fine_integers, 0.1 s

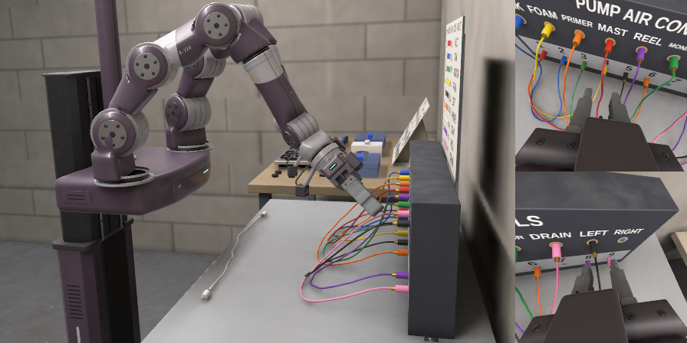R 602 -172 199, 71 -27 -65, -6 -94 33, 29. L 541 76 190, 69 14 -71, 13 -99 -7, 29. Base. Camera 666 -1245 510, -27 94 -21, 96 26 -3
60163,-17207,19894,25847,1072,10974,2947,54072,7586,19019,-27982,-1491,-11404,2910,0,0,0

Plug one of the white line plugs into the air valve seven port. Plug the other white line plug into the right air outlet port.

55959,-17624,19722,25686,-1140,10471,2947,50843,10431,18129,-27335,-3534,-11123,2910,-3,2,0
